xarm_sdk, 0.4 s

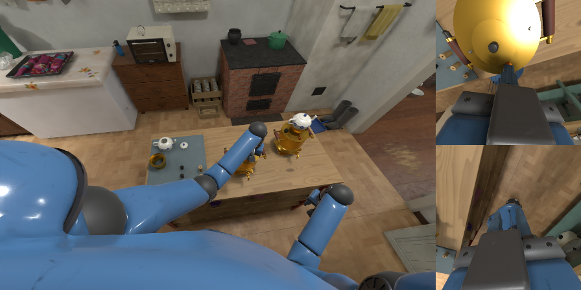R 379 -363 172, 7 -4 -100, -52 -85 -1, 32. L 541 -39 225, 2 -1 -100, -13 -99 0, 0. Base. Head 14 56. Camera 90 20 948, 55 14 -82, 25 -97 0
right.set_servo_cartesian([379.5, -363.0, 171.9, -179.6, -4.7, -31.4])
right.set_gripper_position(289)
left.set_servo_cartesian([541.2, -38.6, 225.0, 179.8, -1.1, -7.7])
left.set_gripper_position(0)
base.move(0.0, 0.0, 0.0)
head.move(14.4, 55.6)

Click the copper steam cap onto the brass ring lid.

right.set_servo_cartesian([384.5, -364.4, 169.8, -179.7, -4.4, -31.4])
left.set_servo_cartesian([540.3, -38.0, 203.9, 180.1, 0.2, -7.8])
